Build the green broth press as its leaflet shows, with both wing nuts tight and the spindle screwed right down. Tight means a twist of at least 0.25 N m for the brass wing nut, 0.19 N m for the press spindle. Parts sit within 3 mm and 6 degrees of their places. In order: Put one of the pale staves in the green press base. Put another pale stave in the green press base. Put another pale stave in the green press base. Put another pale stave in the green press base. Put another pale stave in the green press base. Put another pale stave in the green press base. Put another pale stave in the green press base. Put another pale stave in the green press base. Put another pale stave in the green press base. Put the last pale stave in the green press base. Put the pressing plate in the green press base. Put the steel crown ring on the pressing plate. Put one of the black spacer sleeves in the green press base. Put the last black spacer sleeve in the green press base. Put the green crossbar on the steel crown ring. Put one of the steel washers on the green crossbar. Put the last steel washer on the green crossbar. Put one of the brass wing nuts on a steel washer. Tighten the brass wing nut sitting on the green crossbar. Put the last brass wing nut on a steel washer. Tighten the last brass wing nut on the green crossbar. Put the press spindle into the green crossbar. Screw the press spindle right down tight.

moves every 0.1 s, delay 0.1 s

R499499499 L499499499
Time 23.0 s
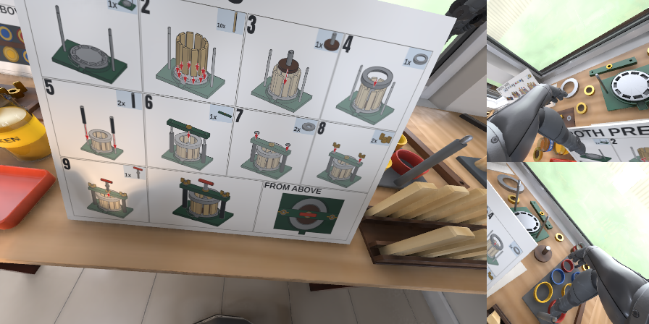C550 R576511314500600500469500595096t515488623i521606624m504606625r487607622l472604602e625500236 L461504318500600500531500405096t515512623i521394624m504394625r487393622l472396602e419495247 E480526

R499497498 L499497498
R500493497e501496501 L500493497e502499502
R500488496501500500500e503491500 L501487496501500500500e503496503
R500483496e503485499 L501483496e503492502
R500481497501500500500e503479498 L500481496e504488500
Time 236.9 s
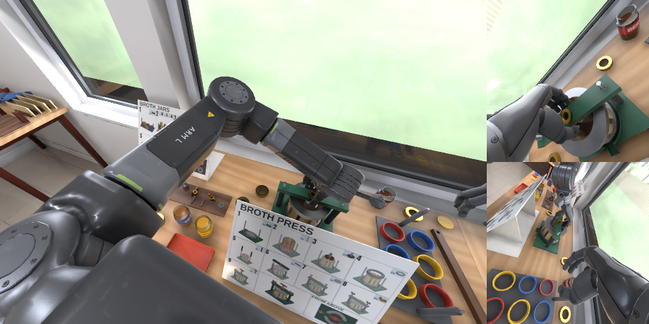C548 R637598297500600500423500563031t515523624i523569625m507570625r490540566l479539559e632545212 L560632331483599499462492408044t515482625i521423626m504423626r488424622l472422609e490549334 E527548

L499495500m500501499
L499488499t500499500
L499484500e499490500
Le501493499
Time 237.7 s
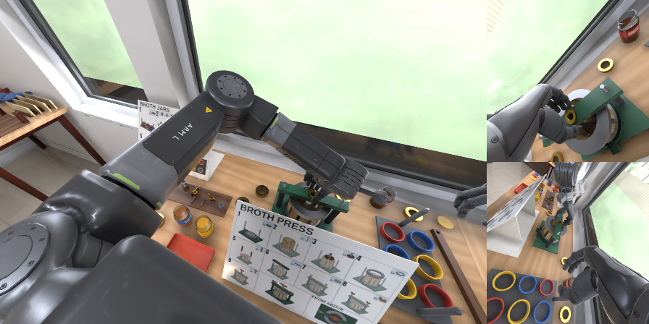C548 R637598297500600500423500563031t515523624i523569625m507570625r490540566l479539559e632545212 L560628331483599499462492408043t515482625i521424626m504425625r488424622l472422609e490546334 E527548

Lt499503500i499497500m500503499r500501499
Lt500511501i498487501m500516489r500511496l501505499
Lt500522500i496477500m501530470r501527480l504522493
Lt500525498i495476497m501526459r502532460l507538473
Lt500519498i496484497m502513465r501520455l505531457
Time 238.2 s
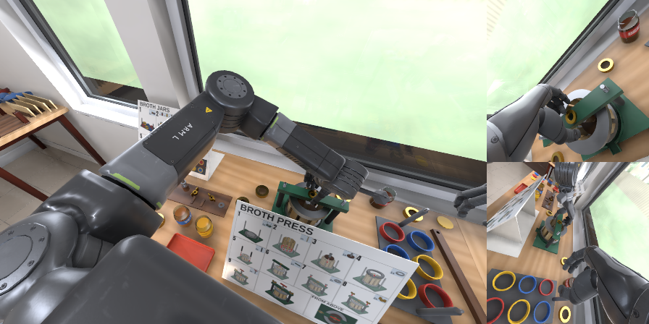C548 R637598297500600500423500563031t515523624i523569625m507570625r490540566l479539559e632545212 L560628331483599499462492408055t515498625i518405627m505450603r489446608l475438605e490546334 E527548

Lt500510498m501503483r501506470l502515463
Lm501501494r501501488l500501480
Lm500500496l500499493
Lt500494501i500502501r500501496l500499496
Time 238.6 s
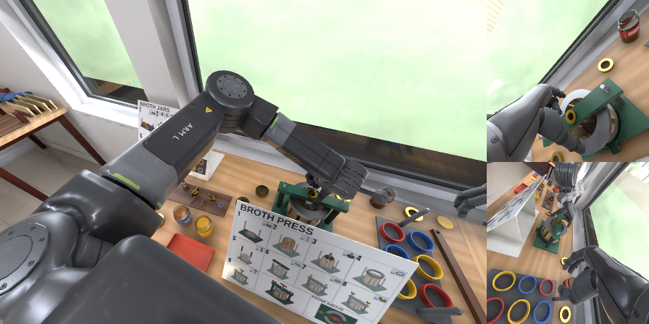C548 R637598297500600500423500563031t515523624i523569625m507570625r490540566l479539559e632545212 L560628331483599499462492408071t515512623i515394624m506457577r490459570l478462562e490546334 E527548

L493499499500504499500t500488502i500507502
L486498498500509499500t500486500i500511501
L473496498500518500500t500488495i500512500
L461495496500526500500t500490490i500508498e458485515
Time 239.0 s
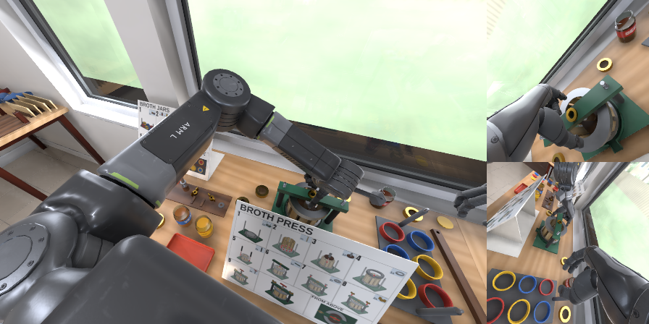C548 R637598297500600500423500563031t515523624i523569625m507570625r490540566l479539559e632545212 L557628331484599500454493411053t515498624i515405626m506456574r490460566l478461559e483545337 E527548

L452495495500532500500t501488484i500509490e445482516
L448494494500535500500t501490487i501512483e438483513
L447494494500536500500t500492492i501510485e433486509
L448495495500535500500t500497497i501509492e433487503
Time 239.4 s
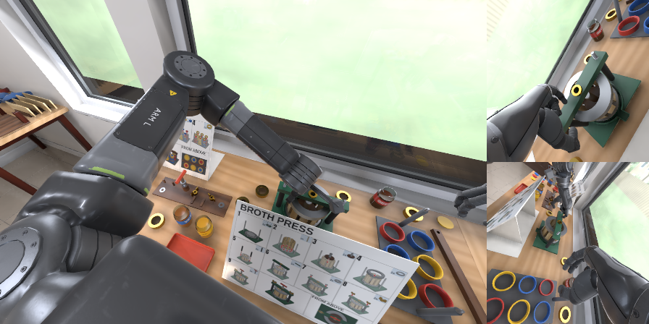C548 R637598297500600500423500563031t515523624i523569625m507570625r490540566l479539559e633545212 L539625329485599508421493439030t516484608i516421612m506456574r490460566l478461559e460538342 E527548

L449498496499535500500t500496499i500503498e430493498
L450502498499535501500t500498500e426503494
L451508501499536501500t500496499i500504499m500500499r500500499l501500500e430513489
L454513504500535500500t500501500i500502500m500500501r500499500e443508486
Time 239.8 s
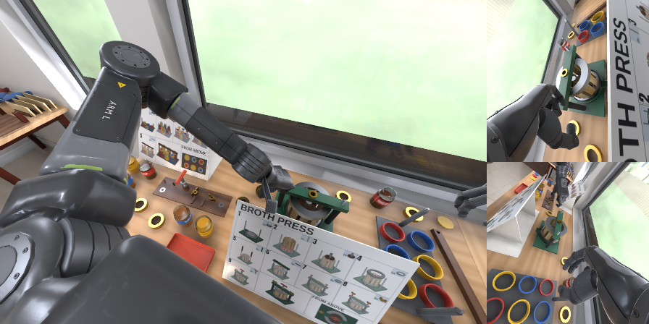C548 R638598296500600500423500563031t515523624i523569625m507570625r490540566l479539559e633545212 L519625328490599514402492483024t516480607i516425608m506456574r490460566l478461559e432538340 E527548

L464514505500529500500t500498499i500503499m500500499e466495489
L474512505500522500500t501492498i501508497m500500497r500500498l500500498e488485493
L480512505500518500500t500501500i500500501m500500501r500501500l500500501e501480497
L481513505500516500500t500502501i499497501m500500501r500500501l500500501e502488498
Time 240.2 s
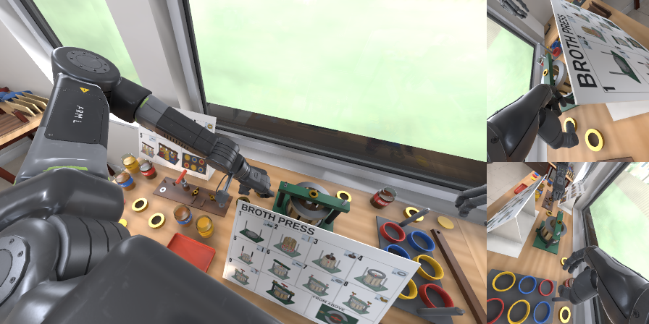C548 R638598297500600500423500563031t515523624i523569625m507570625r490540566l479539559e633545212 L507631330496599516402493519016t517475605i517432606m506456572r490460565l479461558e424535337 E527548

L481512506500516501500m500500502r500500501e494499498
L481514506499516501500i500498500e488514498
L481515505499516501500e479526496
L482514504499517500500e476534494
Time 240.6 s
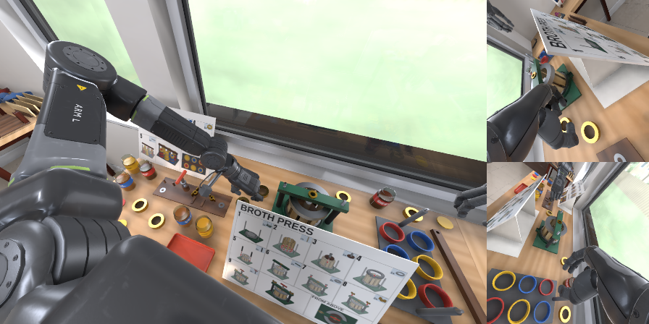C548 R638599297500600500423500563031t515523624i523569625m507570625r490540566l479539559e633545212 L500637332498599516409492540022t516478606i517428607m506457574r490460566l479461560e419539336 E527548

L481515504498518500500e477535493
Re500500499 L476522508497524501500e483539494
L471530511496530502500e495538498
L468537512494535503500e509533504
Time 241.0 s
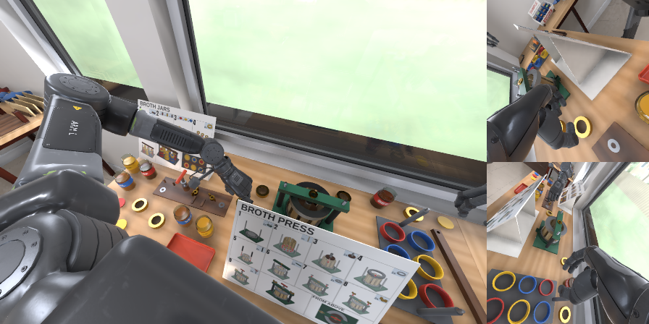C548 R638598297500600500423500563031t515523624i523569625m507570625r490540566l479539559e633545212 L492644335501599513423493564022t516478606i517428607m506457574r490460566l479461560e412553333 E527548

L470538512493536503500e521527509
L474534511494533502500
L478530510495528502500
L483522507496521502500
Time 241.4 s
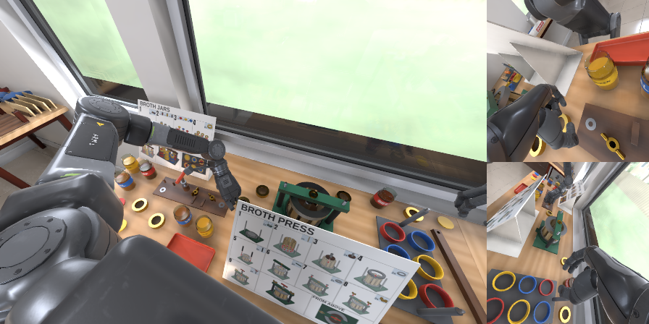C548 R638598296500600500423500563031t515523624i523569625m507570625r490540566l479539559e633545212 L481659339502600503460498591022t516479606i517428607m506457574r490460566l479461560e420563336 E527548

L489514504498513502500
L493507501499507501500
L497502500
hold
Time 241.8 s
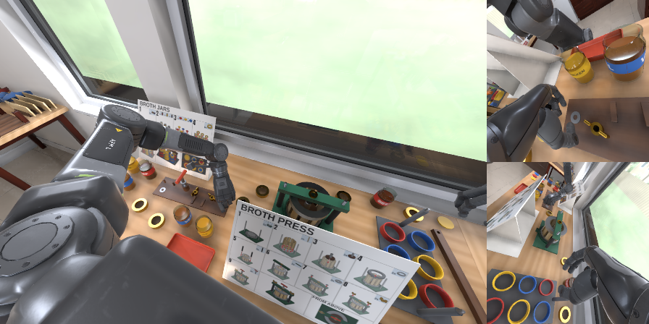C548 R638598296500600500423500563031t515523624i523569625m507570625r490540566l479539559e633545212 L477664340501600499476501597022t516479606i517428607m506457574r490460566l479461560e424566337 E527548

hold
hold
L499506500501500501500
L499512500
L499515499
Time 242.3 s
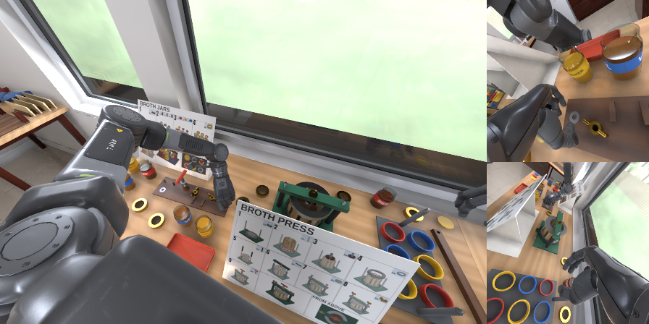C548 R638598296500600500423500563031t515523624i523569625m507570625r490540566l479539559e633545212 L477666341500600500476500597022t516479606i517428607m506457574r490460566l479461560e425567337 E527548

L500513499t501497500i500503500
L499508499t501495500i500505500e505503501
hold
Li500504501
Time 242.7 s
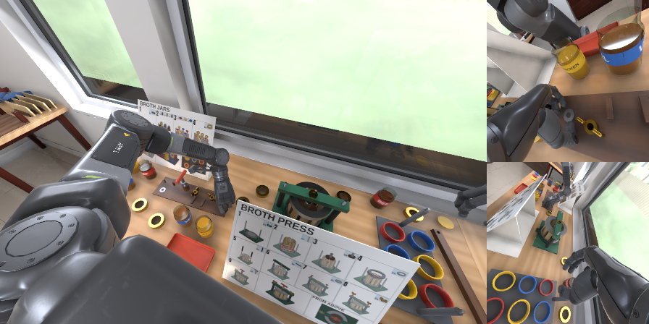C548 R638598296500600500423500563031t515523624i524569625m507570625r490540566l479539559e633545212 L477670340500600500476500597017t517475606i517431607m506457574r490460566l479461560e427569338 E527548

Li500504501
Lt500498500i500505500
Lt500497500i500505500
Lt500497500i500505500
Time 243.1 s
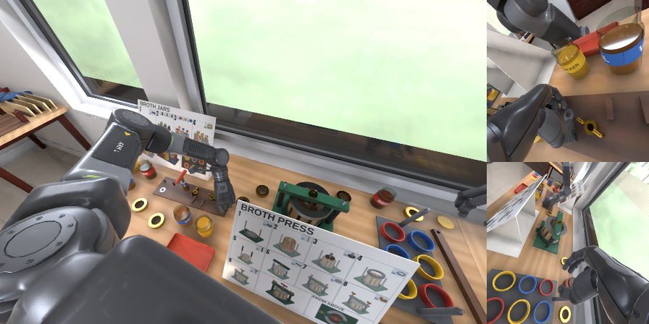C548 R638598297500600500423500563031t515523624i523569625m507570625r490540566l479539559e633545212 L477670341500600500476500597011t517473607i518436608m506457574r490460566l479461560e427569338 E527548

Lt500500499i500501500
Lt500498498i500503498m500500498r500500498l500500498
L499499500t501497498i501503498m500500497r500500497l501500497
L500492500t501496499i501504499m500500497r500500497
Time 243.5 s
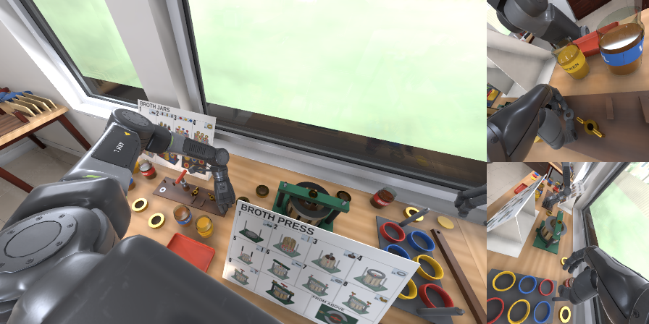C548 R638598297500600500423500563031t515523624i523569625m507570625r490540566l479539559e633545212 L477670341500600500476500597011t517472606i518437607m506457573r490460565l479461559e427569338 E527548

L501483499500499500500m500500497r500500497l501499497
L509471497500497499500m500500497r500500497
L519462495500493499500m500500497r500500497l500500498e493478501
L533455491500489500500m500500497r500500497l500500498
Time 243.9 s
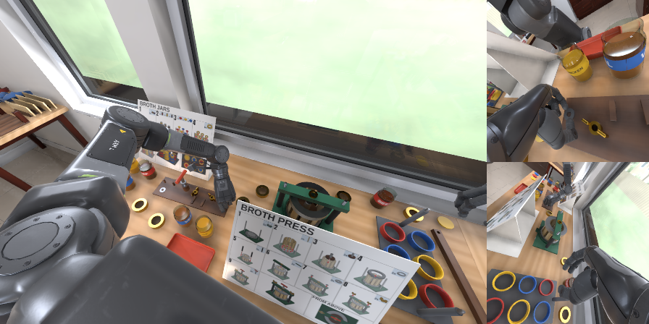C548 R638598296500600500423500563031t515523624i523569625m507570625r490540566l479539559e633545212 L479662340500600500473500596010t518472607i518437608m506456569r490460561l479460555e424564338 E527548

L543454489500486501500
L551454487500485500500t499497498m500500497r500499498l500499498
L553457487500484499500e518480507
L555462486500484499500e525481508
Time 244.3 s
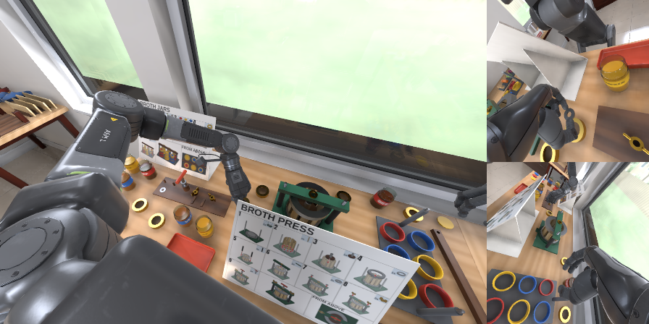C548 R638598297500600500423500563031t515523624i523569625m507570625r490540566l479539559e633545212 L497645336500600501456499590010t518471607i518436608m506456566r490460558l479460553e428556340 E527548

L557466487500484500500t500497498m500499499r499498499e530482508
L560468486499484500500e536484508
L561470486500484499500e539483506
L561475486500484499500e543485504
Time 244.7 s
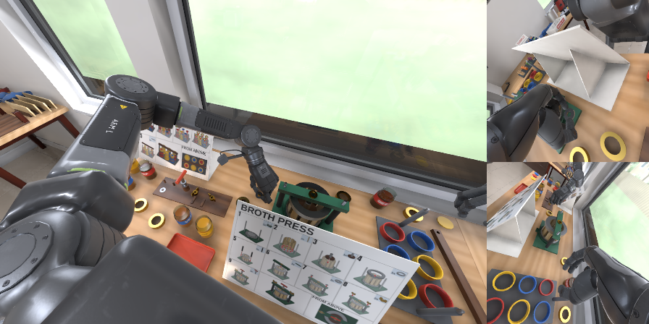C548 R638598296500600500423500563031t515523624i523569625m507570625r490540566l479539559e633545212 L520631331499600500437499578011t518471607i518436608m506456564r490458557l479459552e441548343 E527548

L564477488500484499500e547482501
Re500500502 L563484490500484499500e551487499
L565488491500484499500e554490495
L567490492501484499500e557491491
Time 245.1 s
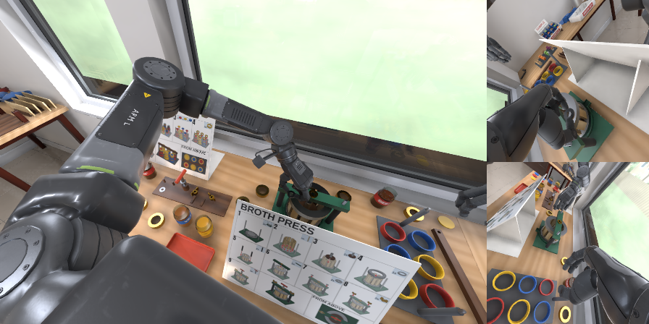C548 R637598296500600500423500563031t515523624i523569625m507570625r490540566l479539559e633544212 L545624327499600500422499562011t518471607i518436608m506456564r490458557l478459552e461542342 E527548

L567497493501484499500e560498487
L568498493501484499500e557505484
L565500494500484499500e555505480
L547504495500488499500e541507483
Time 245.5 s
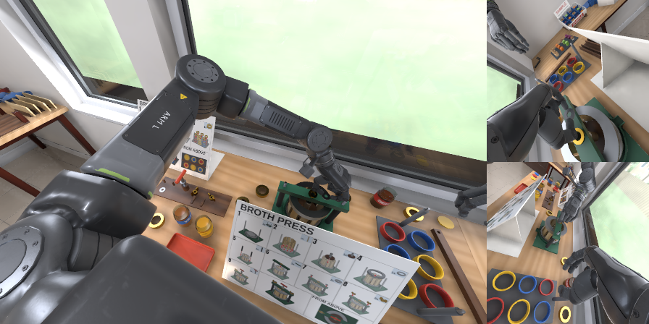C548 R637598296500600500423500563031t515523624i523569625m507570625r490540566l479539559e632544212 L572622324499600500410499544011t518471607i518436608m506456564r490458557l478459552e484543336 E527548

L526509498501493499500e526507488
L508509500
hold
hold
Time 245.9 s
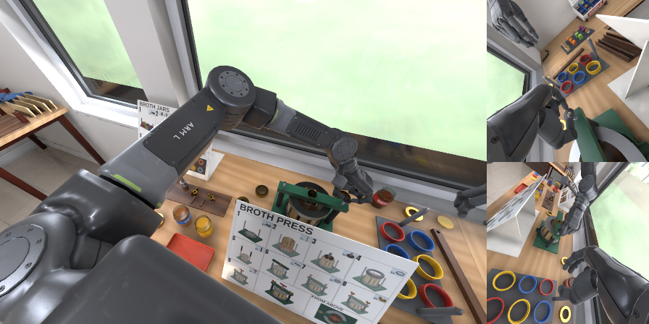C548 R637598297500600500423500563031t515523624i523569625m507570625r490540566l479539559e632545212 L582625323499600500407499536011t518471607i518436608m506455564r490458557l478459552e490544334 E527548

L499499500
hold
hold
L498499500499500499500
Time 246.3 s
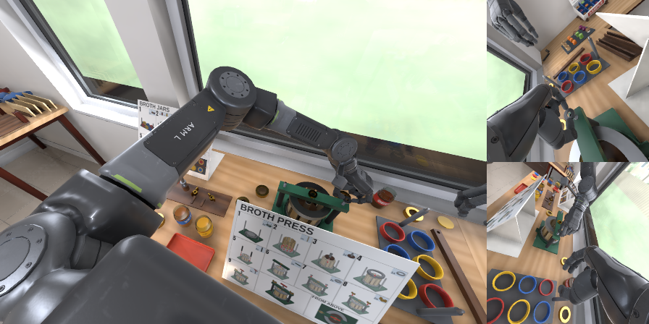C548 R637598296500600500423500563031t515523624i523569625m507570625r490540566l479539559e632545212 L583625323500600501407500536011t518471607i518436608m506456564r490458557l478459552e490545333 E527548

L497499500497500499500
L497501501495500498500
L497502501494500498500
L497504501495500499500
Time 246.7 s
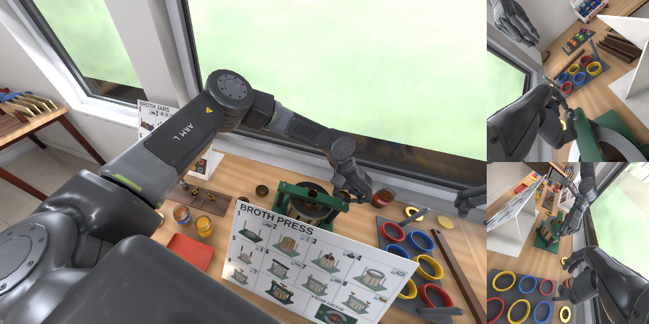C548 R637598297500600500423500563031t515523624i523569625m507570625r490540566l479539559e632545212 L582626323502600496407503536011t518471607i518436608m506456564r490458557l478459552e488549335 E527548

L498504500
L499504499
L499505499
L499505499
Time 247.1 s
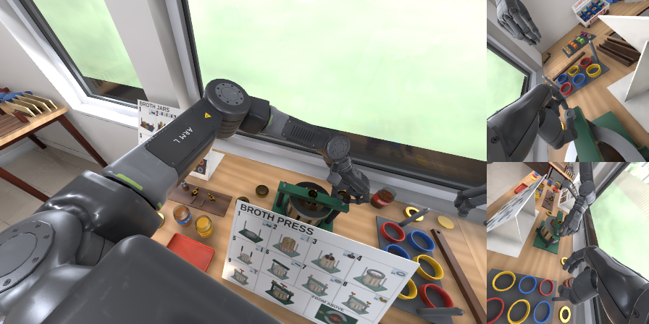C548 R637598296500600500423500563031t515523624i523569625m507570625r490540566l479539559e632545212 L582628323502600493407504536011t518471607i518436608m506456564r490458557l478459552e488552335 E527548

L499505500
L499505500
L499504500i501505497
L499504499
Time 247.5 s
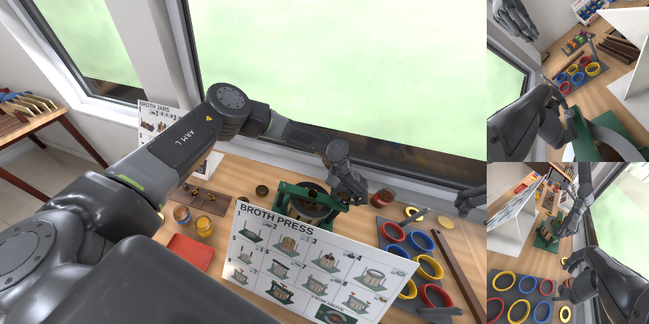C548 R637598296500600500423500563031t515523624i523569625m507570625r490540566l479539559e632545212 L582630323502600493407504536011t518471607i518436608m506456564r490458557l478459552e488553335 E527548

L499504499
L498503500
L498501500
L498500500
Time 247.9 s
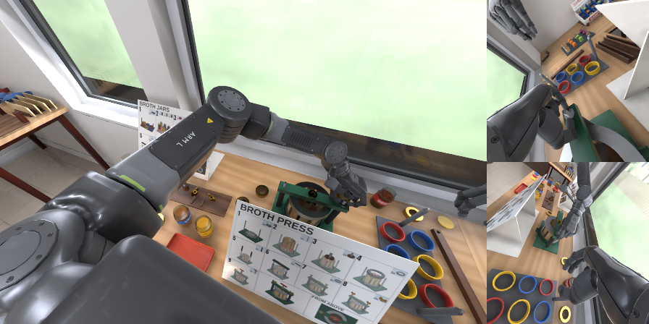C548 R637598296500600500423500563031t515523624i523569625m507570625r490540566l479539559e632545212 L582632323502600493407504536011t518471607i518436608m506456564r490458557l478459552e488554335 E527548

hold
hold
Lt500498499i500504498
Lt500499500i500501500
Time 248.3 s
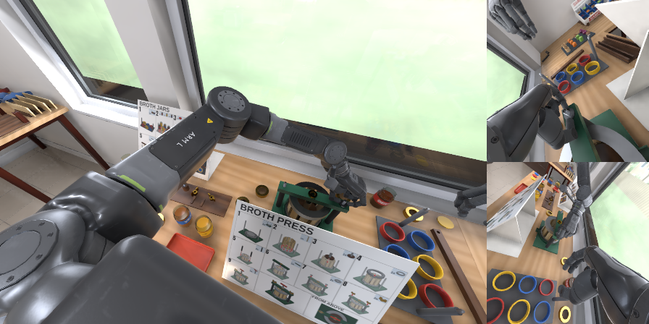C548 R637598297500600500423500563031t515523624i523569625m507570625r490540566l479539559e632545212 L582632323502600493407504536011t518471607i518436608m506456564r490458557l478459552e488555335 E527548

Lt500501500i500499500
Lt500502500
Lt500503500i500498500
Lt500503501i500497500
Lt499506500i499494500m500500502r500501501l500500501
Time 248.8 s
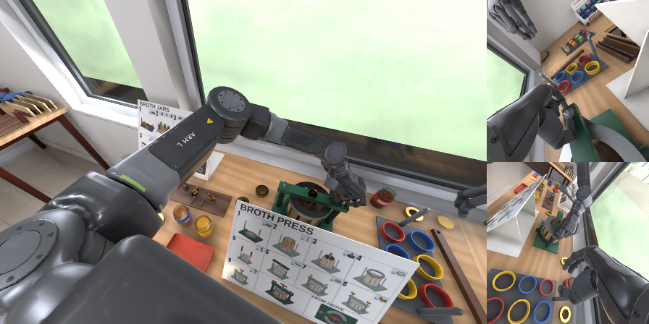C548 R637598297500600500423500563031t515523624i523569625m507570625r490540566l479539559e632545212 L582632323502600493407504536013t518473606i518434608m506456564r490458557l478459552e488555335 E527548

Lt499507501m500501505r500500503
Lt499507501m500500506r500500504l500501505
Lt499504500m500500506r500501503
L499498499m500500505r500500502l500500503
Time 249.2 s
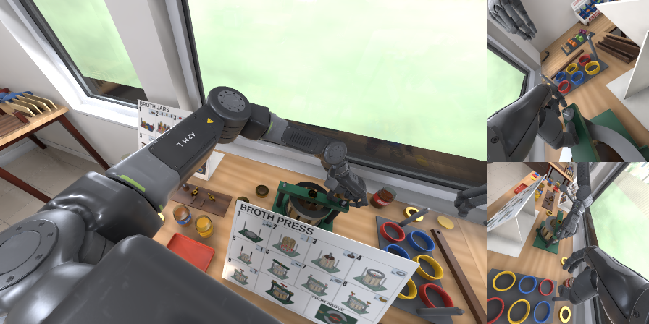C548 R637598297500600500423500563031t515523624i523569625m507570625r490540566l479539559e632545212 L582632323502600493407504536022t517480607i517429608m506456570r490458561l478460555e488554335 E527548

L499493499r500500502l500500502
L497487500500499499500t500499500r500500502
Re500500501 L490479502500495499500t500497500r500500502e492477504
L484476503500492500500r500500502l501500501e485472506
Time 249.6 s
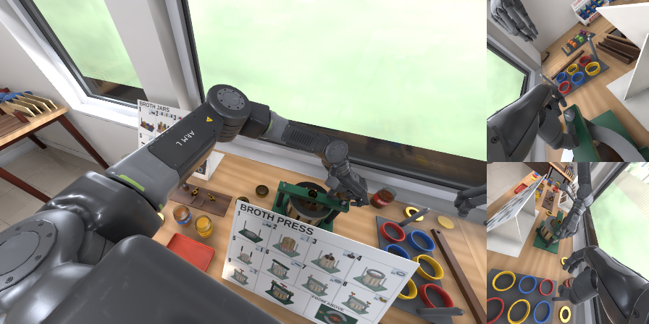C548 R637598296500600500423500563031t515523624i523569625m507570625r490540566l479539559e632545212 L582629323502600493406505535023t516480606i517429608m506456574r490459563l478460558e486550336 E527548

L487481502e485488507
Re500500500 Lr500501501e488513506
Lr500501501l500501501e492527504
Le491531503
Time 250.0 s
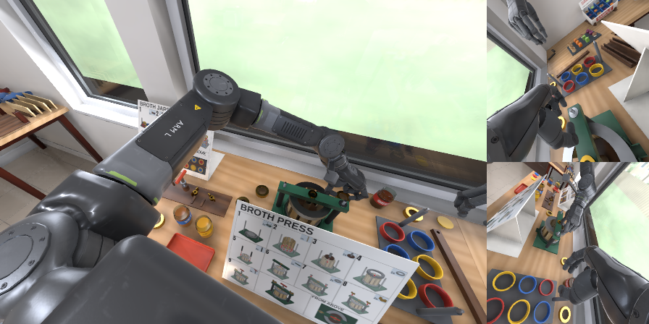C548 R637598296500600500423500563031t515523624i523569625m507570625r490540566l479539559e633545212 L578624324503600493404505529020t516478606i517429608m506456574r490459565l479460559e481551338 E527548

Le491532502
Le492533500
Le494536497
Le495535495
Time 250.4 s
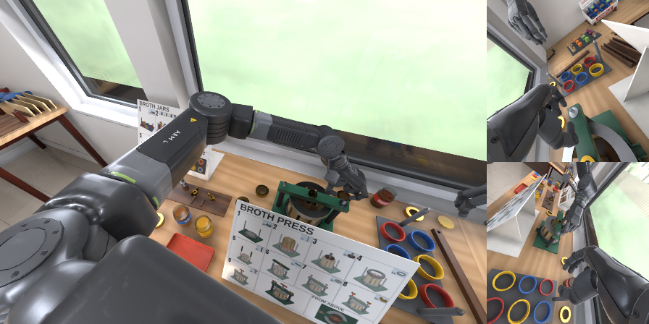C548 R637598296500600500423500563031t515523624i523569625m507570625r490540566l479539559e632544212 L578623324502600493404504529020t516478606i517429608m506456574r490460566l478461560e478564338 E527548

Le497536493
Le499535491
Le501535488
Le503534486
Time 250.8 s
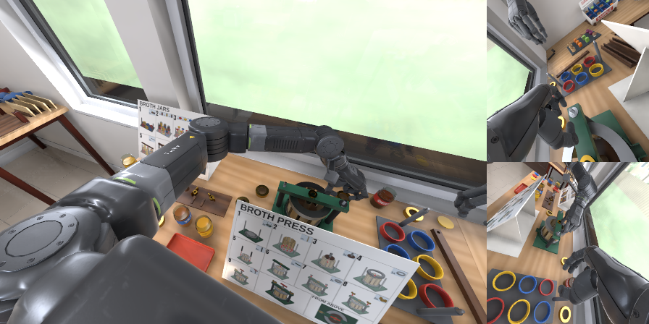C548 R637598296500600500423500563031t515523624i523569625m507570625r490540566l479539559e632544212 L578624324503600493404505529020t516478606i517429608m506456574r490460566l478461560e477578335 E527548

Le505533484
L485497502500492500500t500501500i499499500e488530490
L461494508500479500500e458522501
L439492513500468500500
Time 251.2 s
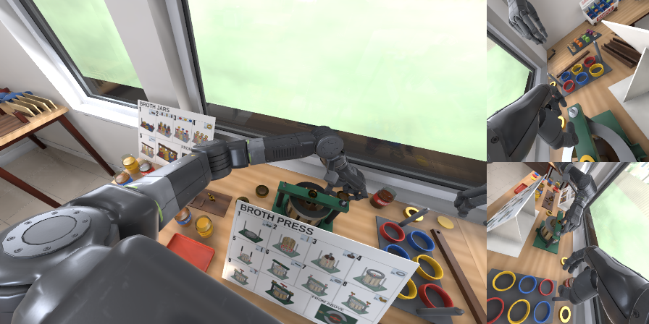C548 R637598296499600500423500563031t515523624i523569625m507570625r490540566l479539559e632545212 L575623325503600493403504522021t516478606i517428608m506456574r490460566l478461560e470590332 E527548

L430492514500464499500
L429493513500463500500
L430493513500462500500
L431493513499462501500
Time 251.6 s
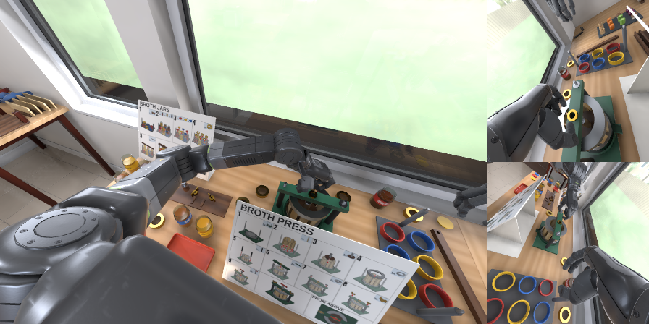C548 R637598296500600500423500563031t515523624i523569625m507570625r490540566l479539559e633545212 L549621330507600496404505474022t516479606i517428608m506456574r490460566l478461560e443593332 E527548

L431494514499463501500
L429496514500463501500
L429499514500462501500
L430500513499463500500
